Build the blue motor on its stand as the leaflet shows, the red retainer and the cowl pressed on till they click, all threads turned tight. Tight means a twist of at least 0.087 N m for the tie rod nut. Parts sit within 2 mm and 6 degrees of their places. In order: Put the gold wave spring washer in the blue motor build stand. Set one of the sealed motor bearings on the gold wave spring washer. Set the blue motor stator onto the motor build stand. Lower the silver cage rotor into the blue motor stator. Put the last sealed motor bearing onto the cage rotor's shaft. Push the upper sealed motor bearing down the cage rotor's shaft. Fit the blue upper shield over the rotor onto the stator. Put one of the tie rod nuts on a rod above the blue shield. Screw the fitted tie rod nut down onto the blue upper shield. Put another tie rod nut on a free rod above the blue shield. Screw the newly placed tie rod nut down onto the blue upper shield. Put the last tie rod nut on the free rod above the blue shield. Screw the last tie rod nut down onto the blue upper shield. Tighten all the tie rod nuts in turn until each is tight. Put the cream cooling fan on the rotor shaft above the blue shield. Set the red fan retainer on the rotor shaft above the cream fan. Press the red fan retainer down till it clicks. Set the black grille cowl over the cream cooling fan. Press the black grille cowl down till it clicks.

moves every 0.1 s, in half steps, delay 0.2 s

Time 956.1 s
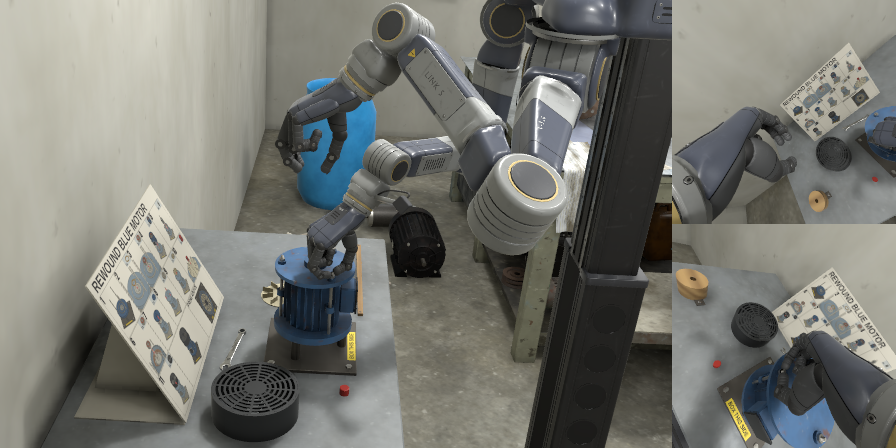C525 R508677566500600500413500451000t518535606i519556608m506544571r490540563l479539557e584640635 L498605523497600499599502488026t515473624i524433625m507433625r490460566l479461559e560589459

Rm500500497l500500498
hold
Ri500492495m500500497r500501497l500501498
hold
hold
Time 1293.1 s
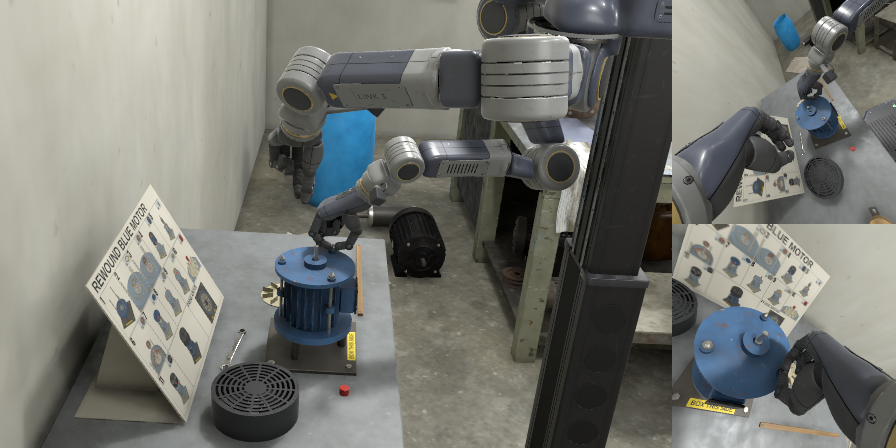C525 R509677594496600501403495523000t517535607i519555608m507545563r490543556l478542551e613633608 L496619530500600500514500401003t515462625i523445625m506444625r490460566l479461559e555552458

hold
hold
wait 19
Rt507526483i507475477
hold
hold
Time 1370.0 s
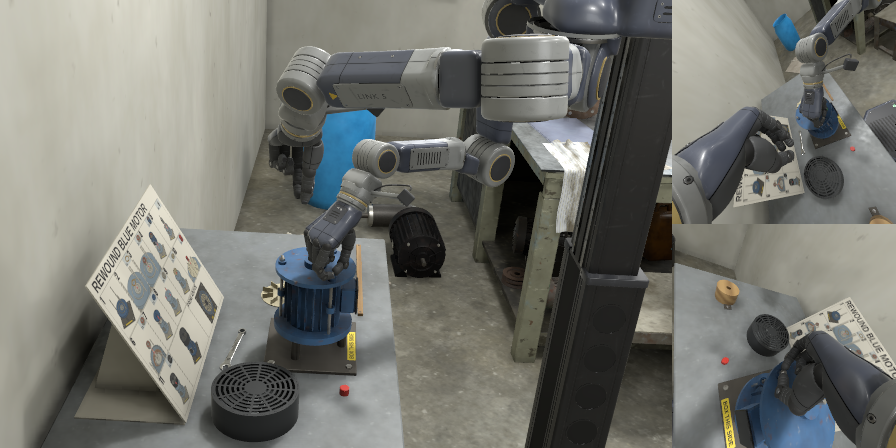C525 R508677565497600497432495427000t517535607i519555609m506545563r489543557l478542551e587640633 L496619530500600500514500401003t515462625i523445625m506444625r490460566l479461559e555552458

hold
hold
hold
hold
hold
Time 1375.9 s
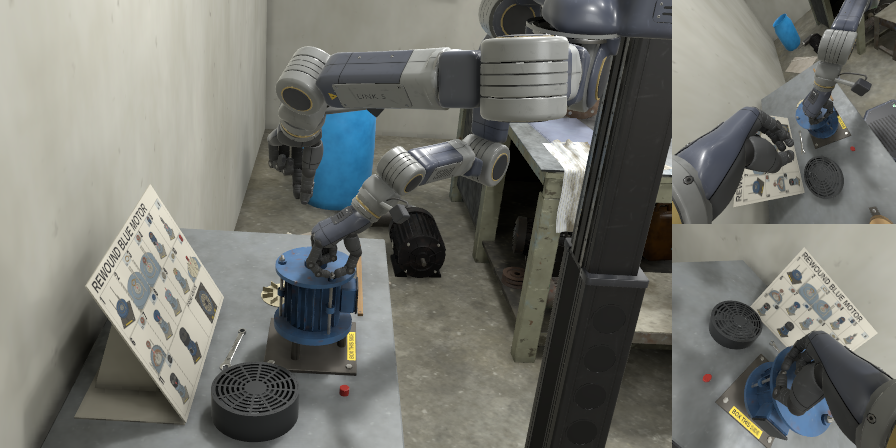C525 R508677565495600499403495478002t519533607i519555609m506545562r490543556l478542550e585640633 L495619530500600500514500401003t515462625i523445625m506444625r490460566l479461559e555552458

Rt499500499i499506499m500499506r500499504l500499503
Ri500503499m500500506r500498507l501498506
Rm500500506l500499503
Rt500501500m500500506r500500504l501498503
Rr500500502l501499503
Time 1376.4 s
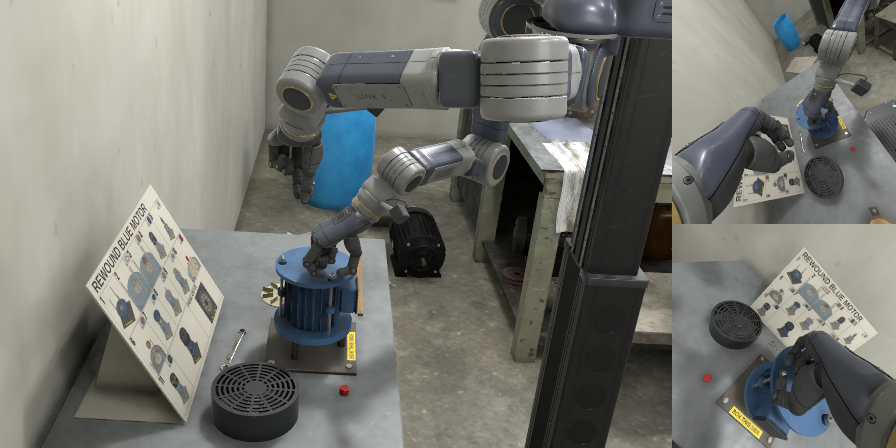C525 R508677565495600499403495478009t517529606i518564608m506544568r490541560l478540554e585640633 L495619530500600500514500401003t515462625i523445625m506444625r490460566l479461559e556552458

Rr500500502
Rm500500501r500500502
Rr500500502l500500501
R503496502l500501501
R503480502
R502464501
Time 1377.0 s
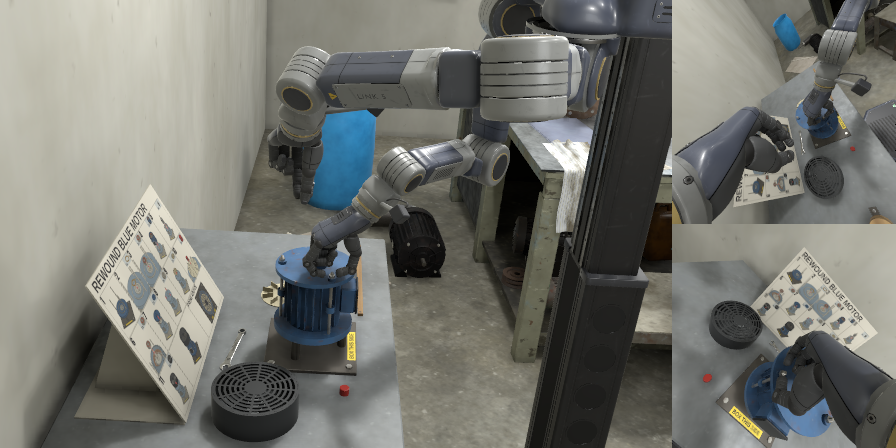C525 R508677565495600499403495478008t517530606i518564608m506544574r490541566l479538559e585640633 L495619530500600500514500401003t515462625i523445625m506444625r490460566l479461559e556552458

R501448503
R502442504
R502460504
hold
hold
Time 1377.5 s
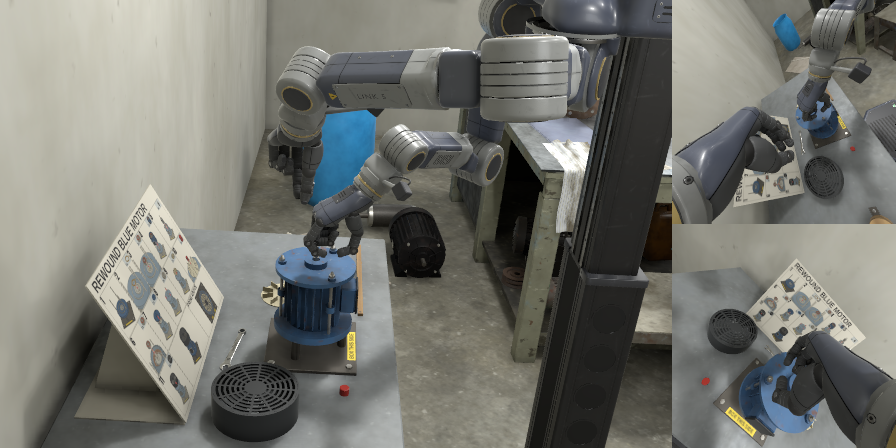C525 R508665565495600499403495478008t517530606i518564608m506543574r490541566l479539559e582640632 L495619530500600500514500401003t515462625i523445625m506444625r490460566l479461559e556552458

R502500501
hold
Rt501497504i499504506
Rt500486514i497517515
Rt501470518i497532517
Rt500466513i498536509
Rt499471504
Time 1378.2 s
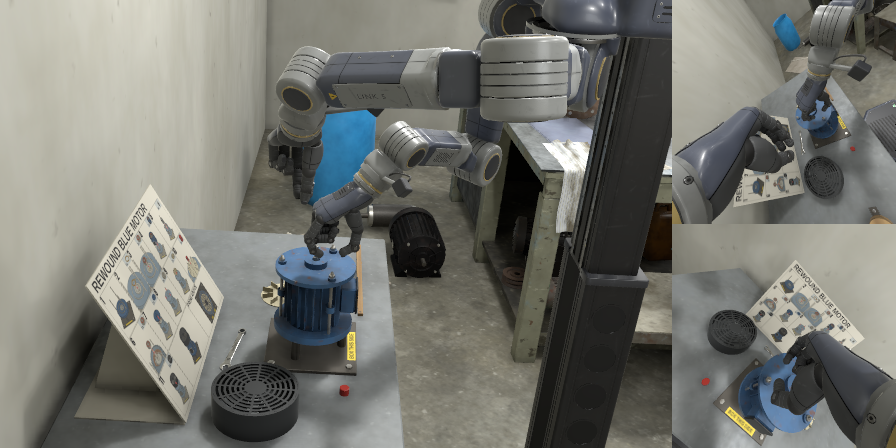C525 R508665565495600499403495478021t518523615i516574619m506544574r490541566l479539559e581640632 L495619530500600500514500401003t515462625i523445625m506444625r490460566l479461559e556552458

Rt497484499i501510498
hold
hold
R493484519t499505501i500496501
R484468539t500513501i500488501
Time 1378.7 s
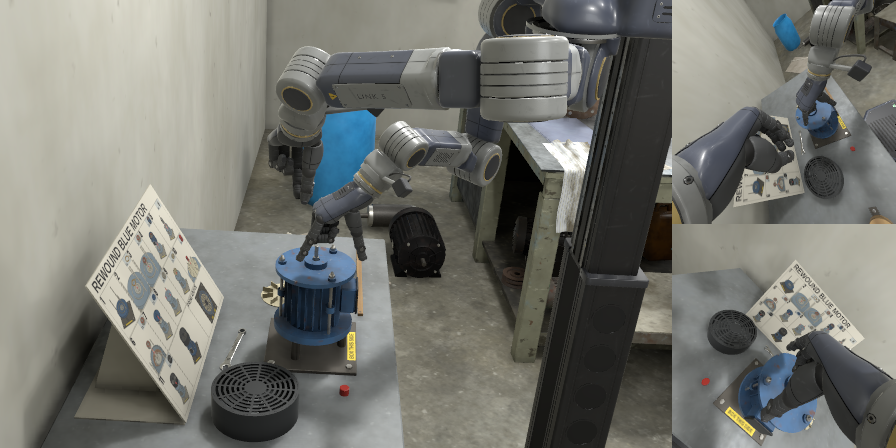C525 R508665565495600499403495478070t516488623i515605624m506544574r490541566l479539559e581640632 L495619530500600500514500401003t515462625i523445625m506444625r490460566l479461559e556552458

R471462560501502498500t500515501i500488501
R460466574501504498500t500512500i500491499
R450482584500506500500t500511500i500491500
R446504587500506500500t500513500i500488500
R447524585501506498500t500513500i500487500
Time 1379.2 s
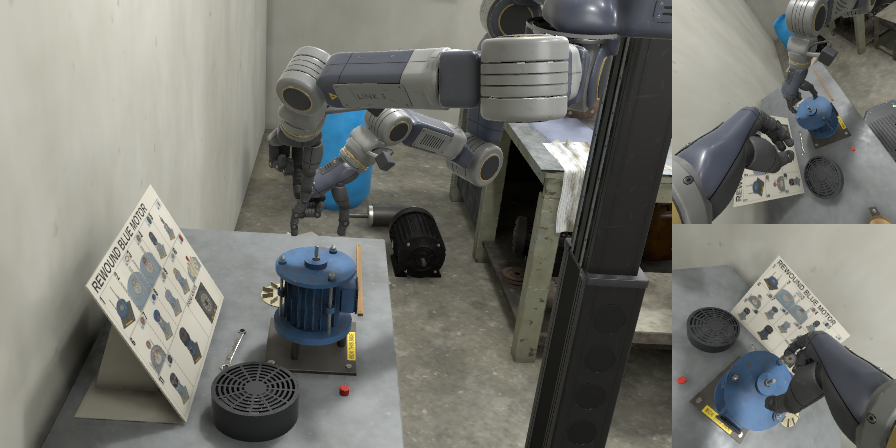C525 R500657579496600499402496480048t515504624i515590625m506544574r490541566l479539559e581640633 L496619530500600500514500401003t515462625i523445625m506444625r490460566l479461559e556552458

R449540581501506498500t500511500i500489500
R455554576500506500500t500509500i500489500
R461566570500506500500t500507500i500495500
R471576564500506500500t500502500i500495500
R481580563500506500500t500499500i500499500
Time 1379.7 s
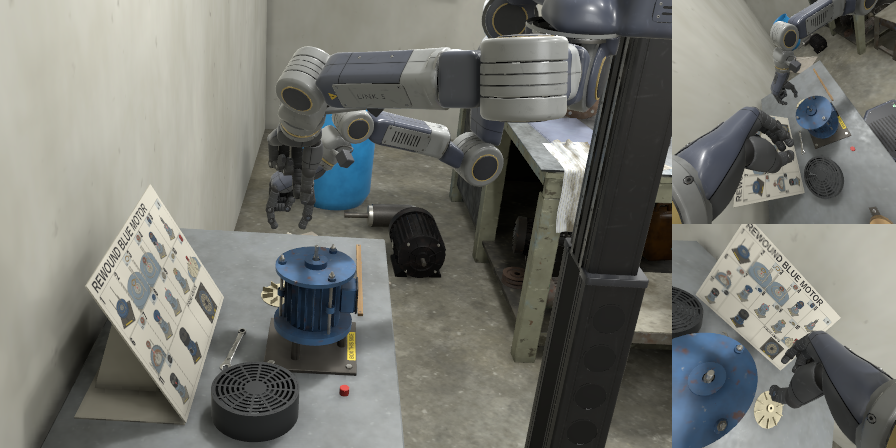C525 R485668601498600500401498486022t515521625i515573626m506544574r490541566l479539559e582640633 L495619530500600500514500401003t515462625i523445625m506444625r490460566l479461559e556552457

R493584559500506500500t500503499i500494499r500500499
R498588557500504500500t500502500i500499500r500499500
R507588555500502500500t500505499i500494499r500500499
R512586554501502498500t499500500i500501500r500499500
R514582550501504498500
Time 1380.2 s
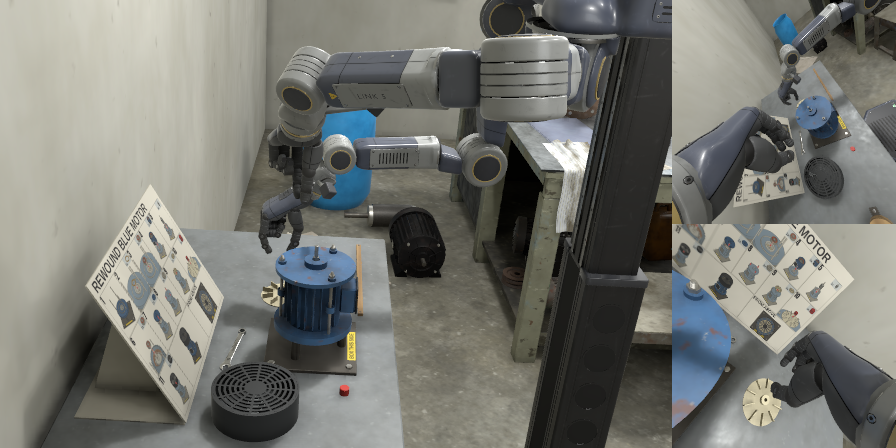C525 R481689616499600500401499490017t515524624i515568625m506544574r490540566l479539559e585640633 L495619530500600500514500401003t515462625i523445625m506444625r490460566l479461559e556552457

R514576543500504500500t500499500
R510560527500504500500
R504540512r500501500
R502524501
R503512499
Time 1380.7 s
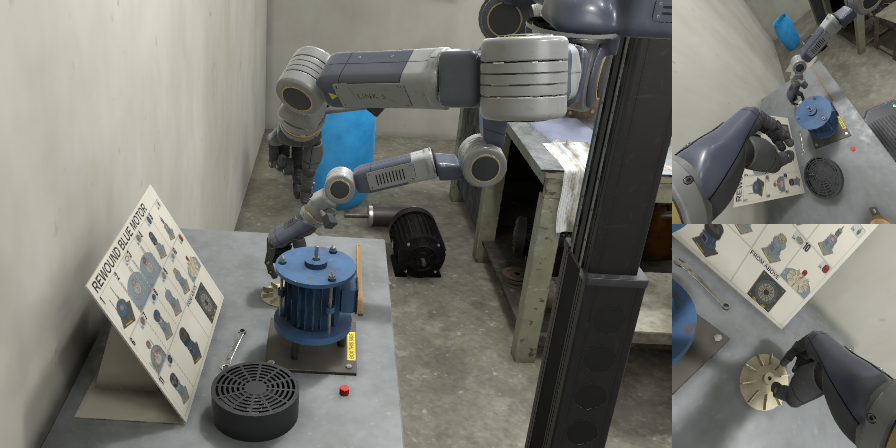C525 R484711628500600500400500493016t515525624i516569625m506544574r490540566l479539559e586640633 L495619530500600500514500401003t515462625i523445625m506444625r490460566l479461559e556552457

R503504499
R502500501500502500500
hold
hold
hold
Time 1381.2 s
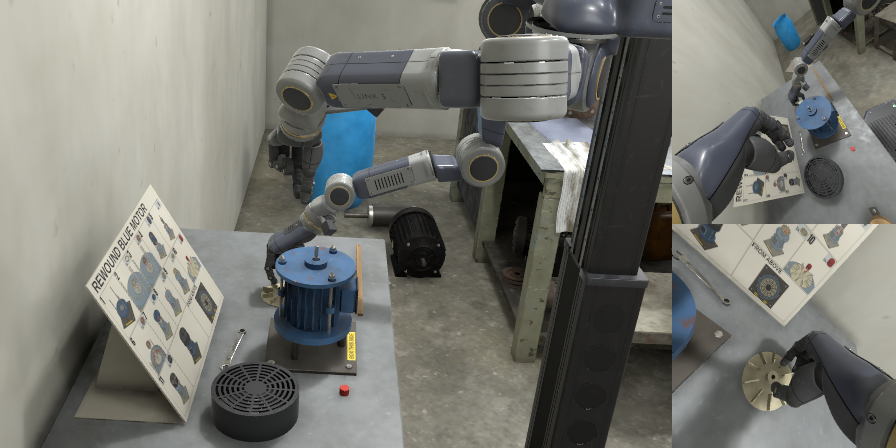C525 R484714628500600500400500494016t515525624i516569625m506544574r490540566l479539559e585640633 L496619530500600500514500401003t515462625i523445625m506444625r490460566l479461559e556552457

Rt500496501i499506501
Rt500486502i499516502
Rt500473501i499529500
Rt500470499i500530498
Rt500477498
Rt500487498i501510498
Rt500494498
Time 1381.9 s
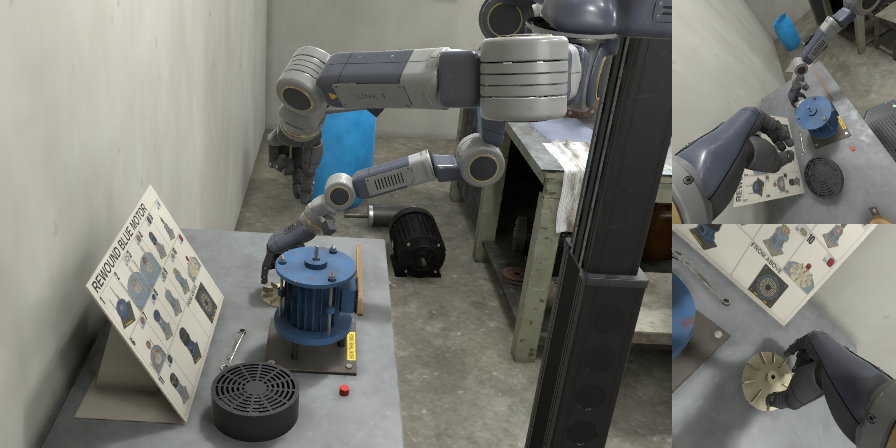C525 R484714628500600500400500494053t515501626i514596626m506544574r490540566l479539559e585640633 L495619530500600500514500401003t515462625i523445625m506444625r490460566l479461559e556552457

hold
R502496501t500507501i500496501
R502474501t500515501i500489501
R503448499500496500500t500516499i500488501
R507424492500482500500t500513494i500491500
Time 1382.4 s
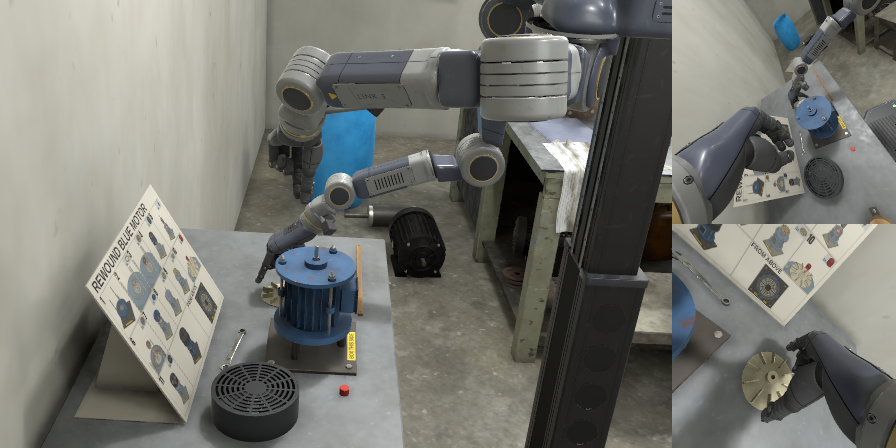C525 R484714628500600500400500494069t515489623i515603625m506544574r490540566l479539559e585640633 L495619530500600500514500401003t515462625i523445625m506444625r490460566l479461559e556552457

R509408485500468500500t500512486i500491490
R517402471500456500500t501511485i500489486
R525406459500448500500t501510488i501489483
R531414451498442499500t501512494i501490490
R535424449498440499500t501515497i501490495
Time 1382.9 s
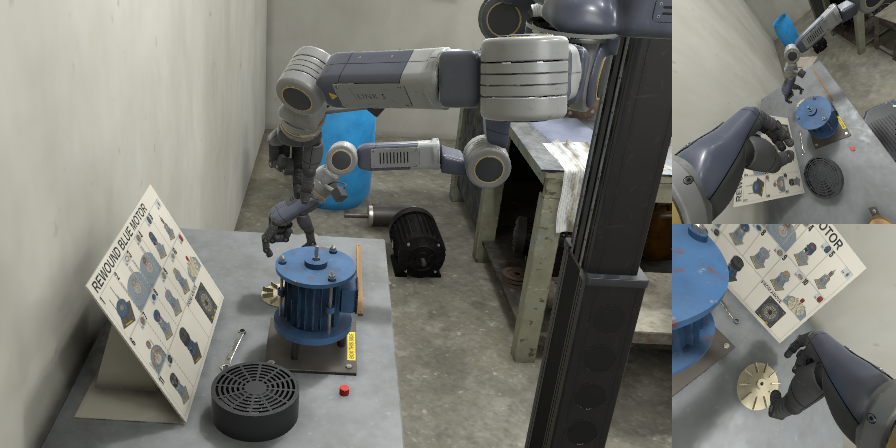C525 R485695625500600500403500477038t515511615i515586622m506544574r490540566l479539559e588640632 L496619530500600500514500401003t515462625i523445625m506444625r490460566l479461559e556552457

R541436447500440500500t501512499i501490499
R543446447498440499500t501503500i501497499e480498518
R542458448498438499500t500495500i500499499m500500499r500500499l500500499
R541470450500440500500t499492500i500497500m500500501r500499500l500499500
R541484447499440497500t500499500r500500501
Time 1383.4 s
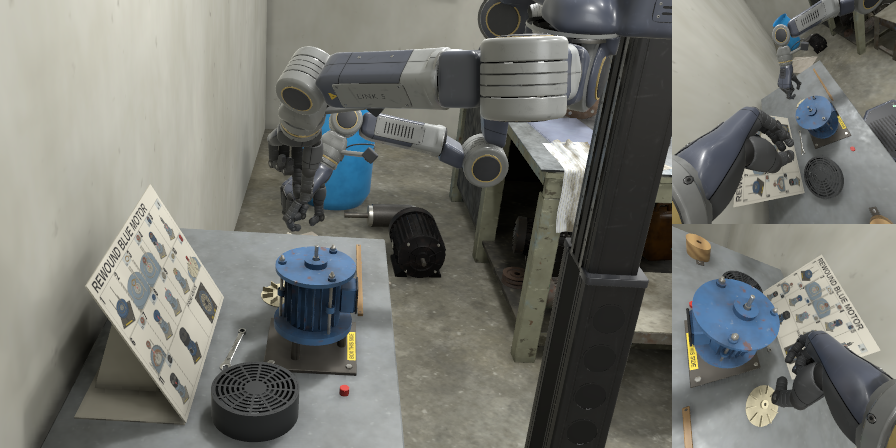C525 R496673610499600500433500426012t517529606i517569608m506544574r490540566l479539559e586640633 L495619530500600500514500401003t515462625i523445625m506444625r490460566l479461559e556552458

R538494453499440497500t500503500i500496501m500500501r500500501l500500501
R535504458498444499500i501496500
R529512464498450499500t500504500i500497500
R519518476500462500500t500503500
R512518488500474500500t500499500
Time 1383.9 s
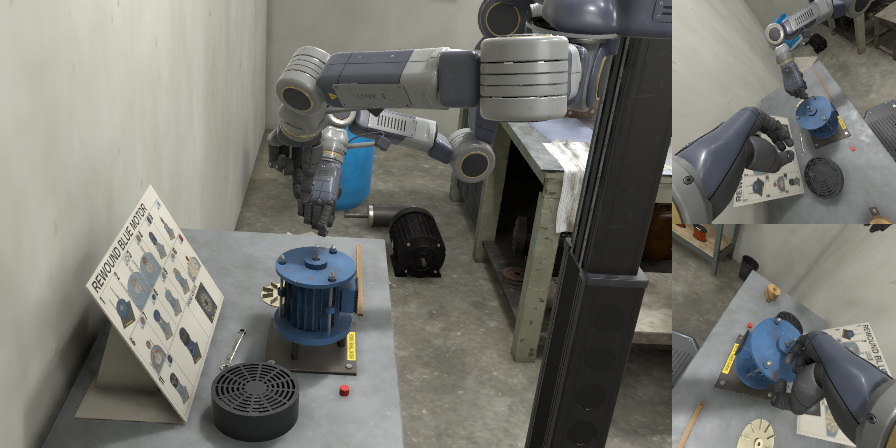C525 R505669598500600500478500402014t517526606i517566608m506543575r490540566l478539560e579639637 L495619530500600500514500401003t515462625i523445625m506444625r490460566l479461559e556552458

R507516497t501502499i501496499m500500498r500500498l501500499
R503510499t500501500i500500499m499500500r500500499l501500500
R502506501t500502499i500498499m500500499l500500499
Rt500501500i500502500m500500501r500500501l500500501
Ri500501501l500500501
